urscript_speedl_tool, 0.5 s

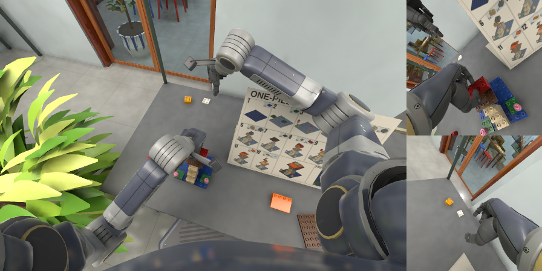R 36 441 469, 1 100 0, -20 0 98, 32, tips 15 14 124, 15 80 126, 7 43 74, -10 41 66, -21 39 60. L -18 553 264, 0 100 3, -38 3 -93, 8, tips 18 -30 107, 18 -62 108, 6 -44 67, -10 -41 60, -21 -40 55. Base. Camera 643, 0 86 51, 100 0 0

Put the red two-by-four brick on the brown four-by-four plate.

speedl(in_tool([0.000, 0.000, 0.000, 0.00, 0.00, 0.00]), a=5) # right
rq_move(168) # right
set_thumb([0.000, 0.000, 0.000]) # right
set_index([0.000, 0.000, 0.000]) # right
set_middle([0.000, 0.000, 0.000]) # right
set_ring([0.000, 0.000, 0.000]) # right
set_little([0.000, 0.000, 0.000]) # right
speedl(in_tool([-0.004, 0.001, 0.002, 0.00, 0.00, 0.00]), a=5) # left
rq_move(244) # left
set_thumb([0.000, 0.000, 0.000]) # left
set_index([0.000, 0.000, 0.000]) # left
set_middle([0.000, 0.000, 0.000]) # left
set_ring([0.000, 0.000, 0.000]) # left
set_little([0.000, 0.000, 0.000]) # left
set_base([0.000, 0.000, 0.000])
